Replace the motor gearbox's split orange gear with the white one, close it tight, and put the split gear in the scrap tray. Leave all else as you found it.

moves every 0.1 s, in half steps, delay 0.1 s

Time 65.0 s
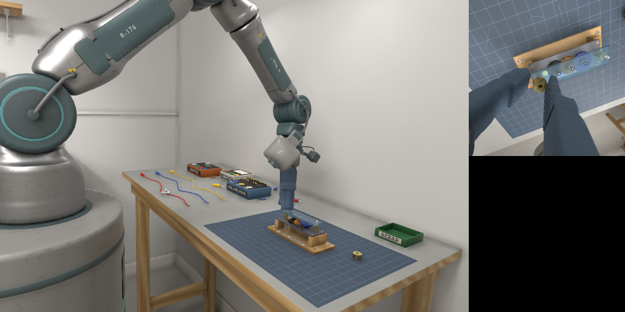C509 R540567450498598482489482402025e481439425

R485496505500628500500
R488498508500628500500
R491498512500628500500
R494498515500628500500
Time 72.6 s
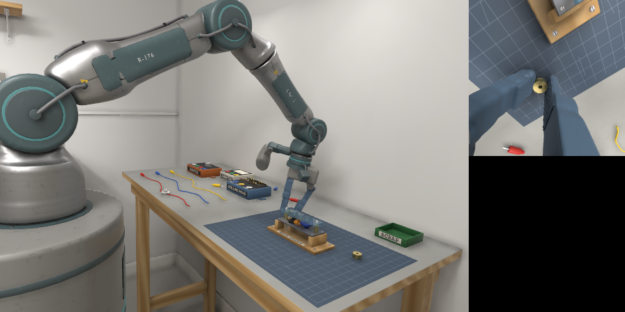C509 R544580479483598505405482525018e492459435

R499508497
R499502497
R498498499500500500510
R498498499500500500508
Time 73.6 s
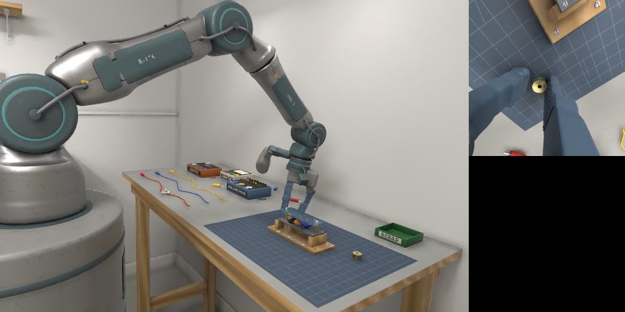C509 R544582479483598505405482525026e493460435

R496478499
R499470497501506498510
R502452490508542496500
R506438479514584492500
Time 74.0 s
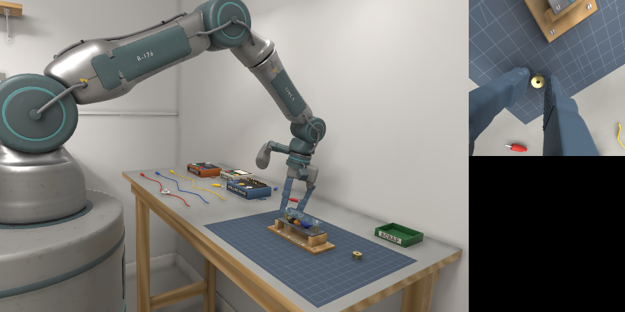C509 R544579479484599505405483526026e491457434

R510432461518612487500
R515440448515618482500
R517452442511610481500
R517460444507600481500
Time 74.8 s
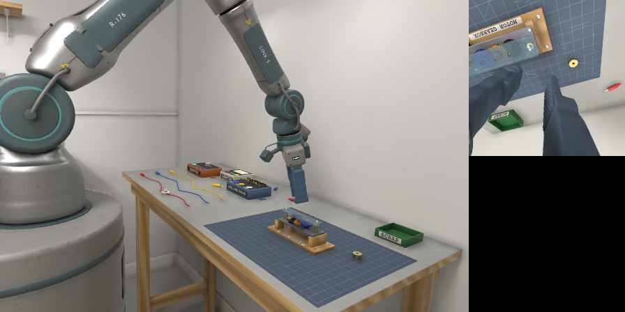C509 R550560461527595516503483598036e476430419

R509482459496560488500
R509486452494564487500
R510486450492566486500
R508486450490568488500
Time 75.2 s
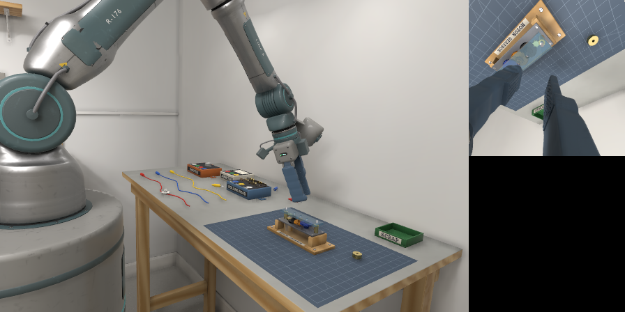C509 R552557452538593499542484589036e472428419

R506496449489572489500
R506510449487578489500
R503516463488560491500
R501514481493530495500
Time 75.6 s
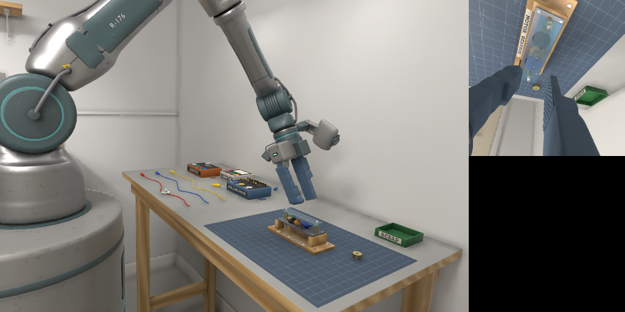C509 R553557443538590477575484564036e473430423

R498506495
R497502497
hold
hold
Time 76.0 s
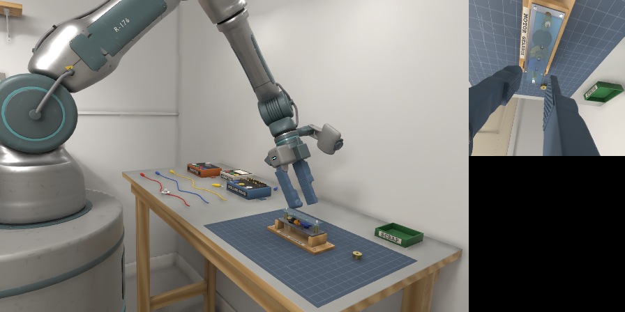C509 R553560441536588470583484554036e475433425

hold
R498512499
R498526499
R496532499
R497524497
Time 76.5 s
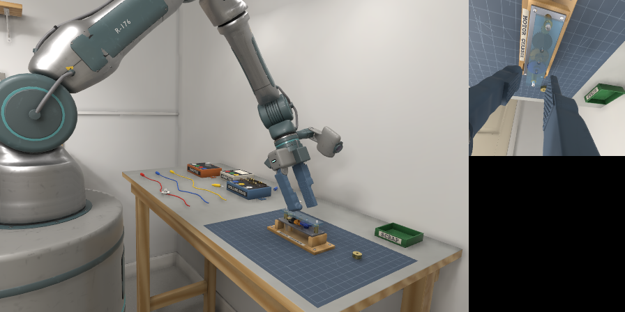C509 R553561441536588470583484554036e477435426

R495516496
R497510497
R498504499
hold
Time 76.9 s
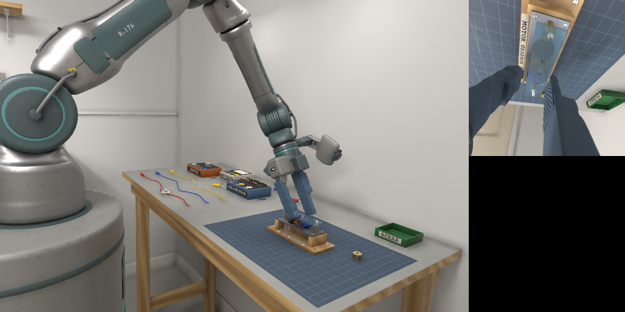C509 R553567441536588470582485554036e478437427

hold
R498498499501498498464
hold
R498498499500500500500
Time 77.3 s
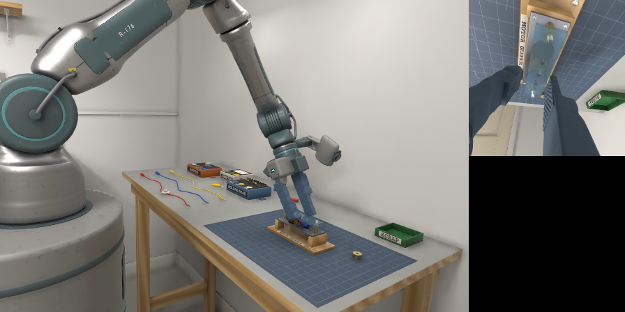C509 R553567441537588470582484555036e479437427

hold
hold
hold
hold
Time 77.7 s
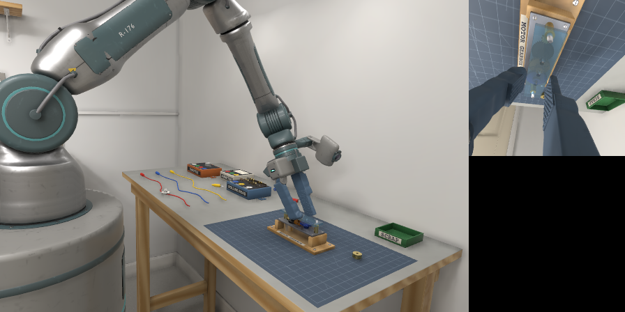C509 R553567441537588470582484555031e479437427

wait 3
R499494497
R499490497
R498486499
R498482499
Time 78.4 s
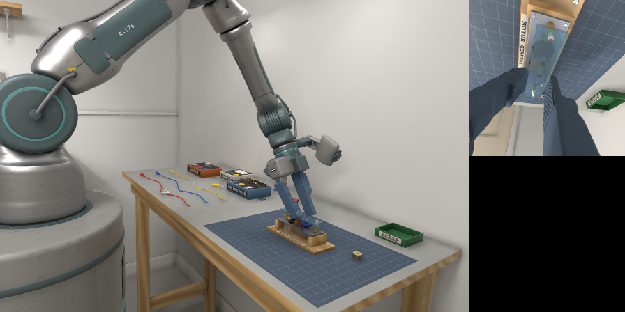C509 R553567441537588470582484555028e478437427

R498476499
R502472501
R514474509
R532480523
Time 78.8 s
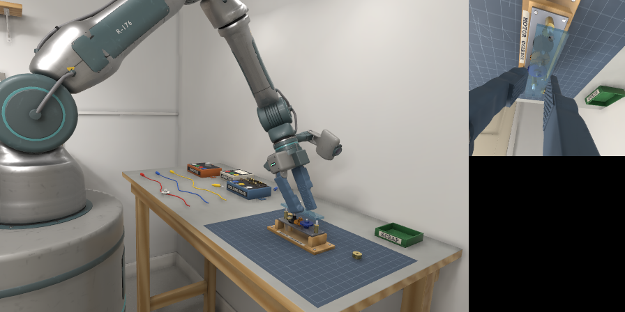C509 R553563441537588470582484555028e477434426

R556498538
R573520551
R575548552
R565566544
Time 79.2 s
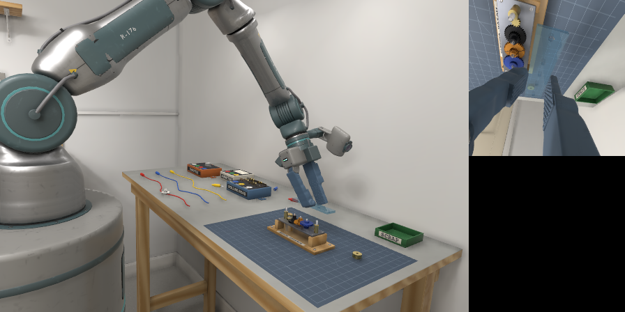C509 R563562448536588470583485554028e482441429

R541572528501500498500
R520566514
R505546504501500496500
R500528500
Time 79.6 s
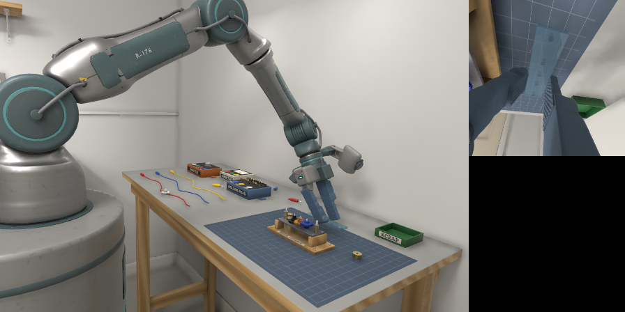C509 R573576455536588469583485554028e490456435

R498514499
R498508499
R499504497
R499500497500500500510
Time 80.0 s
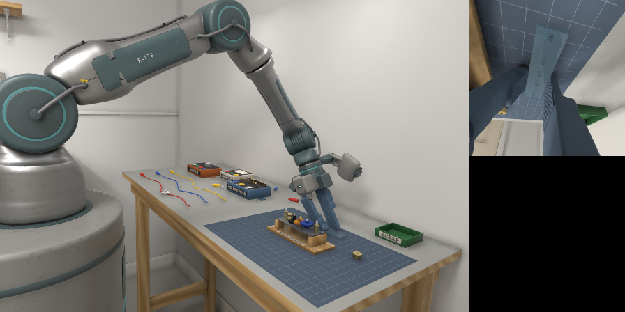C509 R573580455537588470583484554028e491459436

R499498497500500500508
R498498499
hold
hold
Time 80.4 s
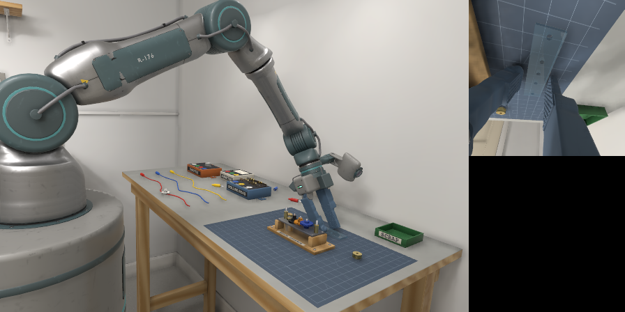C509 R574580455537588470583484554035e492459436

hold
R496498499
R496492499
R498480499
R499466497
R492446493
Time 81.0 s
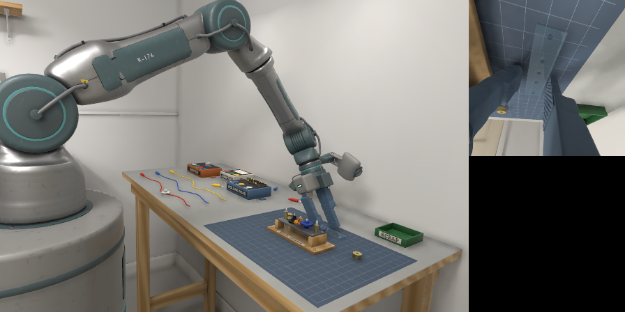C509 R574580455537588470583484554036e491458436

R485426484
R468416467
R449422447
R435444433
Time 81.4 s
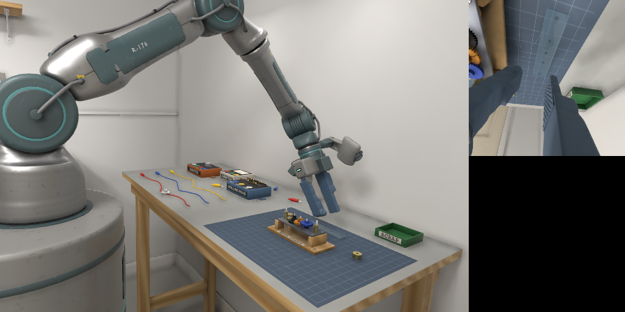C509 R571566452537588470582484554036e486448432

R430470431
R444502445
R463522463
R484526481
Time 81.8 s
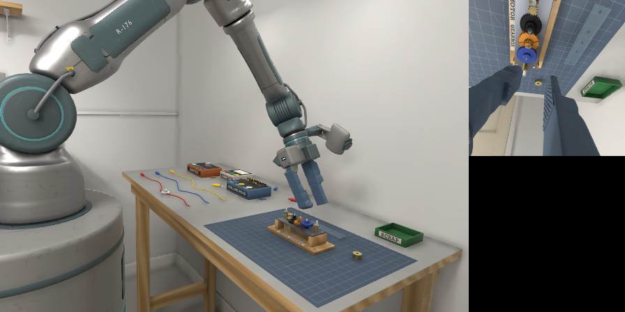C509 R558560439538588470582483554036e478435424

R492516493499502502500
R496506499
hold
hold
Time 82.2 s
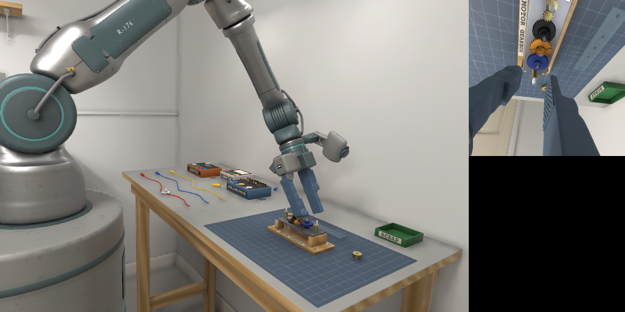C509 R556564437537588470583484554036e479436424

hold
R496510499
R496520499
R496528499
R496524499
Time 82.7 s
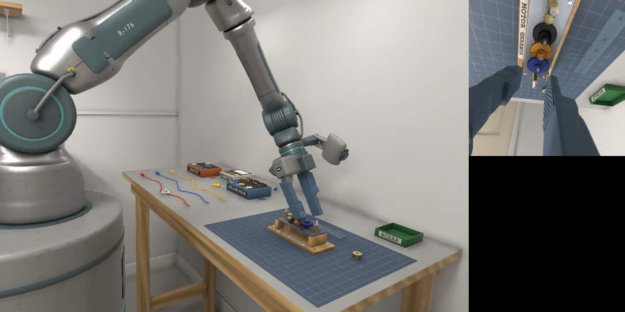C509 R556566437536588469583484554036e480437425

R497518497
R497510497
hold
R498500499
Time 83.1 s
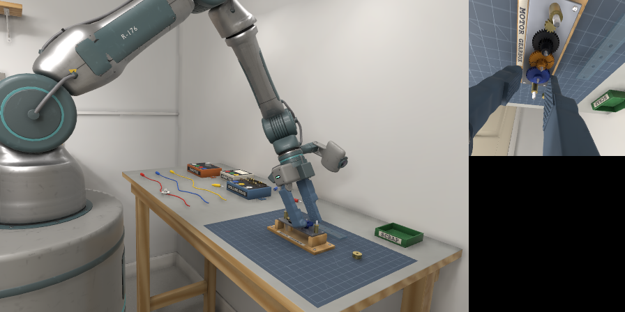C509 R556570437536588469583484554036e482439426

hold
R498498499498500499464
hold
hold
hold
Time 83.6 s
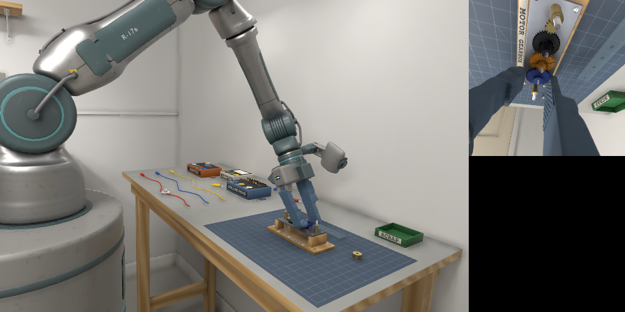C509 R556571437537588469583485554029e482439426

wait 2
R498494499
R498488499
R498480499
R498472499
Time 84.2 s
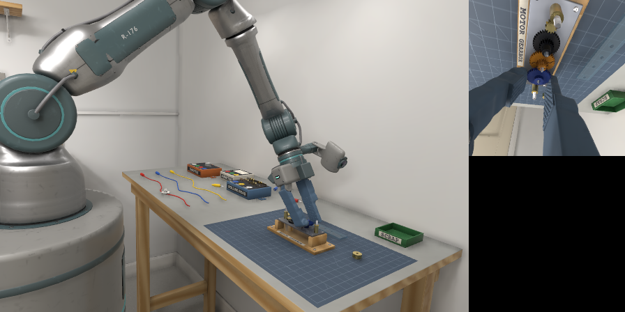C509 R556570437536588469583485554029e482439426

R498464499
R499460497
R500456487
R505460470
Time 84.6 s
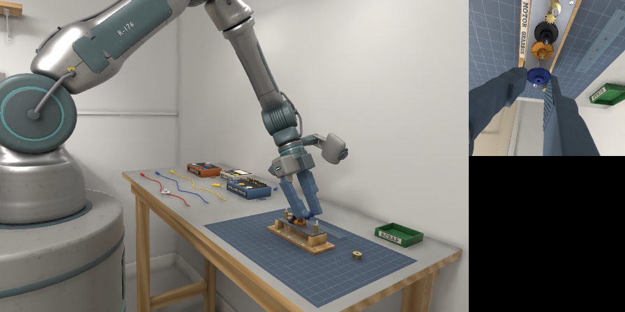C509 R556564437537588469583485554029e479435424

R512484438
R518516413
R520548401
R520564407
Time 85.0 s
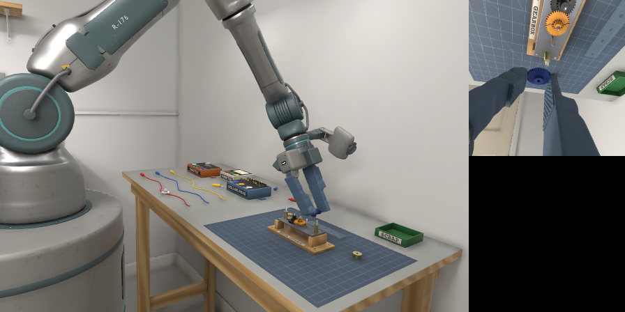C509 R558561426536588469583485554029e479433418

R514570428501500498500
R509566452
R502548477
R496530492
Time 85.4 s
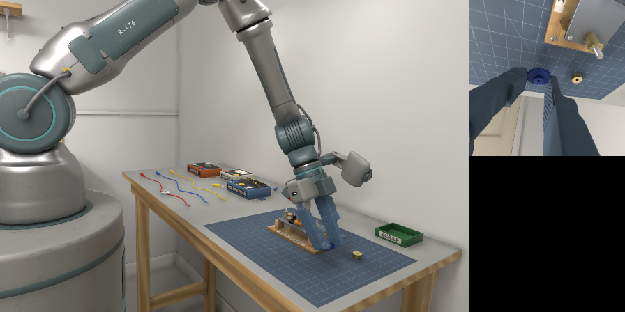C509 R562575411537588469583484554029e488439413

R496512500
R496508500
hold
R498500499500500500510
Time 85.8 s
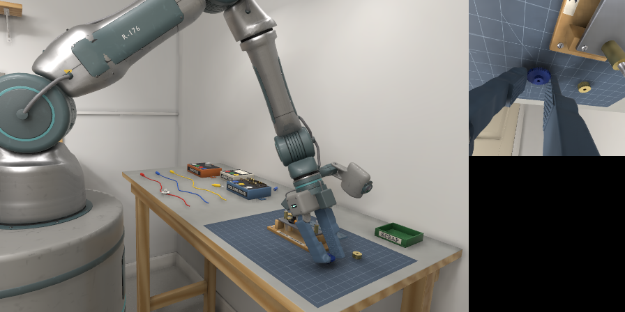C509 R561579410537588469583484554029e491442413

R498496499500500500508
hold
hold
hold
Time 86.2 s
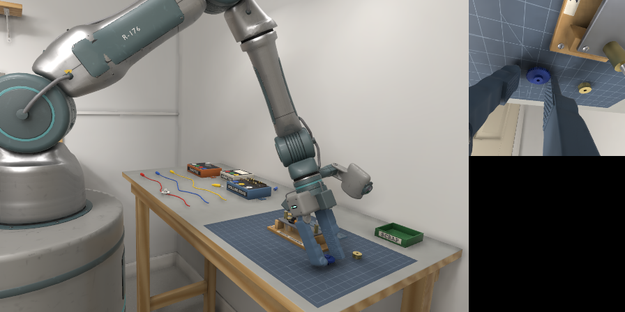C509 R562580410537588469583484554038e491442413

hold
R499494502
R499488502
R499478502
R497468503500500500496
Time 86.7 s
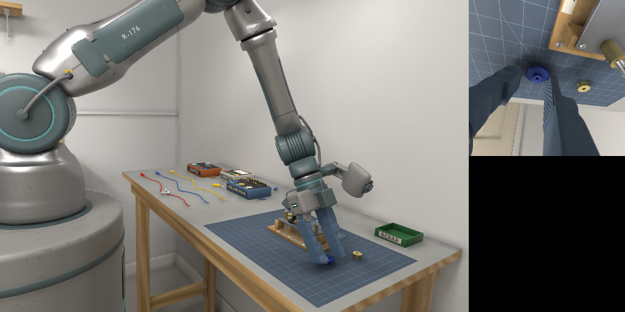C509 R562578410537588469583484554037e490442413

R494454515
R489444530
R482438553
R477442568499500502500
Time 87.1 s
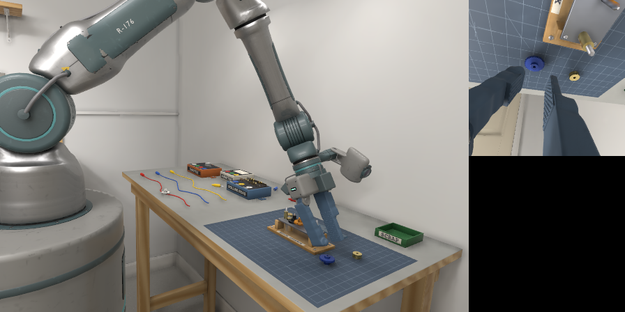C509 R561569414537588469583484554033e486437413

R475450583
R475458589499500502500
R474474586
R475490578
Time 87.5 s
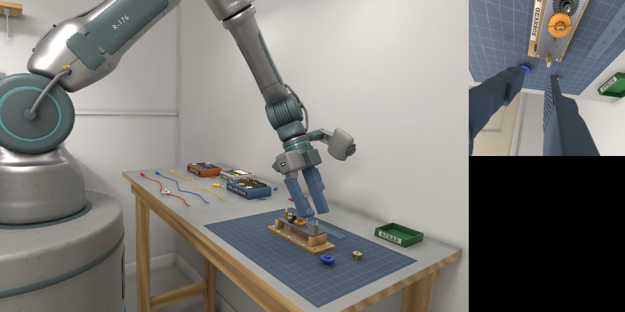C509 R556560431536588469583485554033e478432419

R481512555
R487526534499500502500
R493528512
R497518503
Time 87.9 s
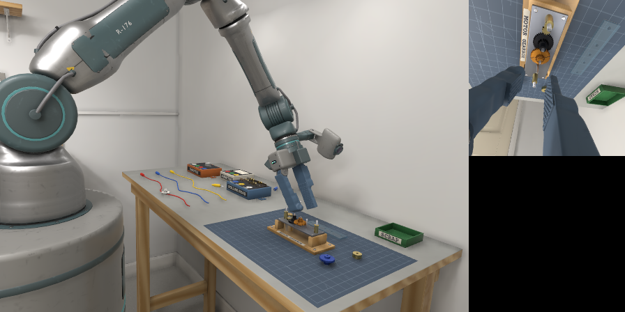C509 R553563441535588468583486554033e477435426

hold
hold
hold
hold
R501510498
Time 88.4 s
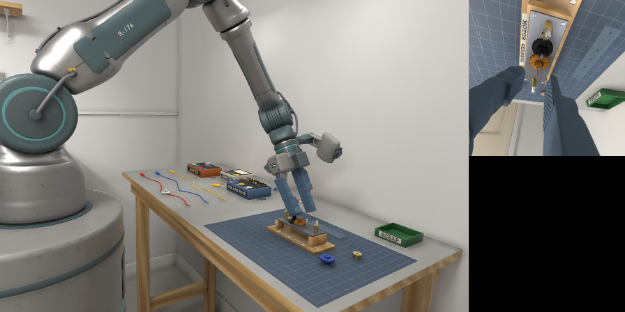C509 R553565441535588468583486554033e478436427

R499524497501500498500
R499530497
R496524499
R496516499
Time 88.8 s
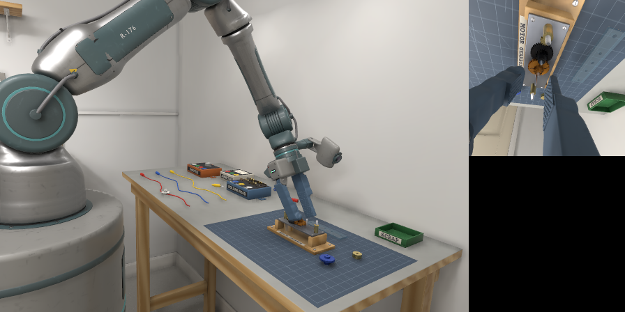C509 R553568441536588469583486554033e480439428

R496510499
R497506497
hold
hold
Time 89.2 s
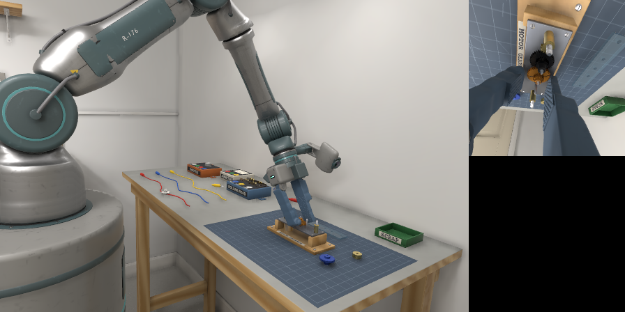C509 R553572441536588469583486554033e481440429

R498496499
R498496499500500500467
hold
hold
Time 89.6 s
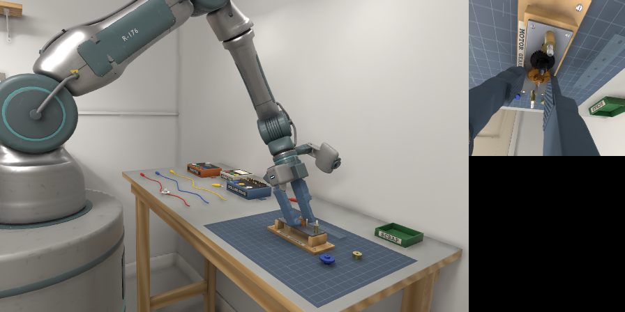C509 R553572441536588469583486554028e481440429

hold
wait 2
R500494500
R500488500
R500480500
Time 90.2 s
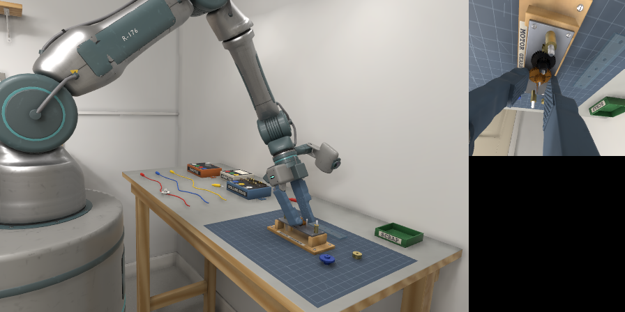C509 R553572441535588468583486554027e481440429

R500472500
R500464500
R504458501502496501500
R521464506505482504500
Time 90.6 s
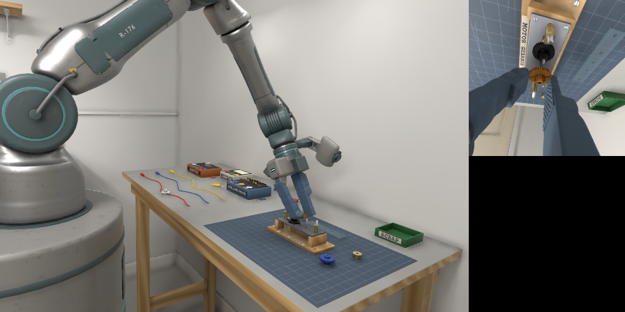C509 R553566441535588468583486554027e479438428

R541474509510466508500
R563488513513452511500
R577492516515444512500
R584496516513438511500
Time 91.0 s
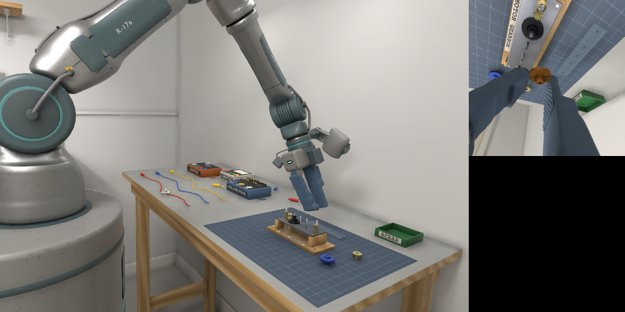C509 R562562443536592483568487572027e480435422

R584498516511436511500
R585500519507436509500
R591504519504432506500
R599506520503428499500
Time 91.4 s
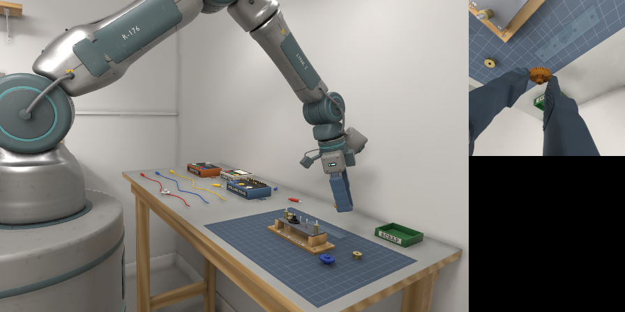C509 R577562446532595501537486592027e489441416

R604510520503426493500
R601512521502426488500
R599518520504428482500
R593522520508432479500
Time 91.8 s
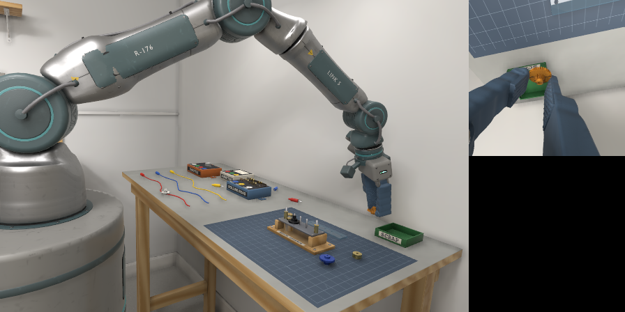C509 R601565450530594519482486597027e501456413

R573528515508442479500
R549528512509456482500
R521524508506476489500
R505514504
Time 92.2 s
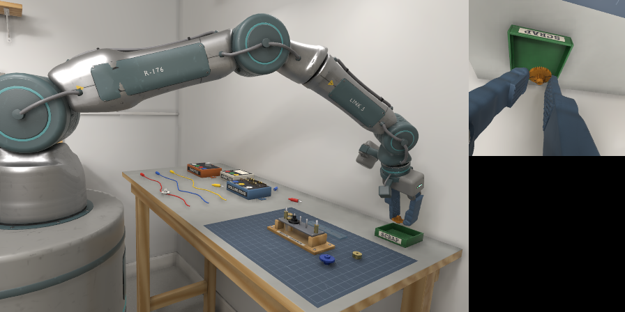C509 R614570453531589533449486585027e510472409

hold
hold
R496498500
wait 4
R496496500
hold
hold
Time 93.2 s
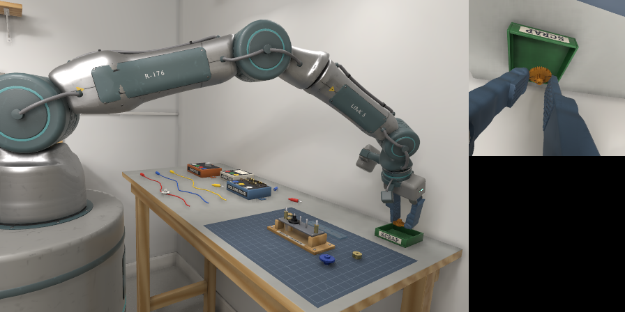C509 R615572453531588536446486583027e511475409

R495504502500498500500
R495514502
R495524502
R495526502
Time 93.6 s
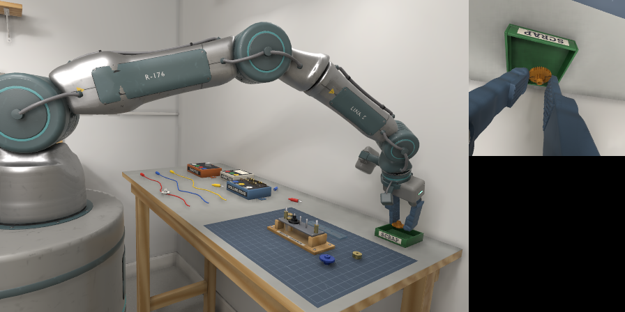C509 R615574453531588536445486582027e511476409

R495522502
R495516502
R496508500
R496504500
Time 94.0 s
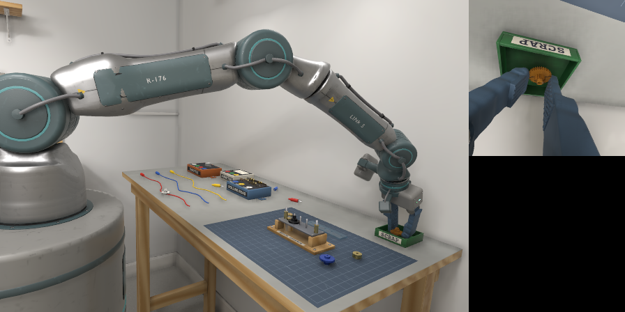C509 R615579454531588536445486582027e512479410

hold
R496498500498500499510
R496498500500500500504
R495496502
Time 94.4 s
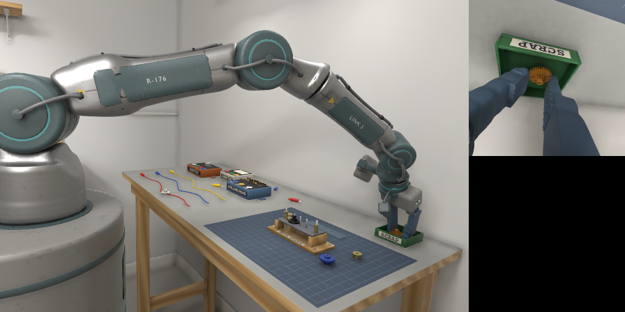C509 R615580454531588536445486582027e512479410

hold
hold
R497498501
hold
hold
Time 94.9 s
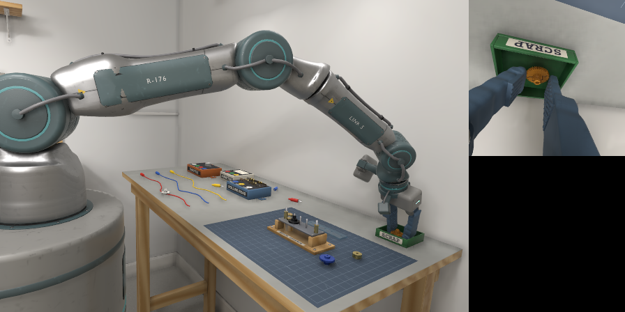C509 R614580454531588536445486582031e512479410

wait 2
R496492500
R496486500
R497476501
R498468499
R498458499
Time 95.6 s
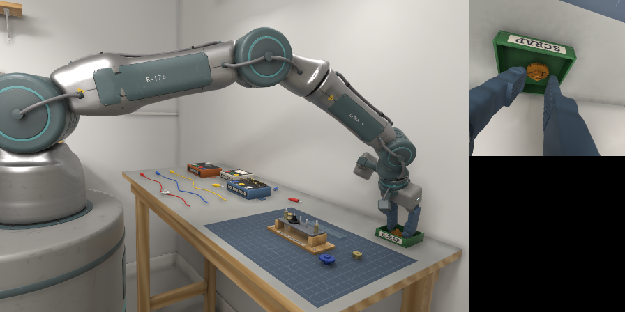C509 R614578454531588536445486582031e511478410

R491454501498500499503
R470460512496502505500
R442466523493502508500
R414476536491504514500
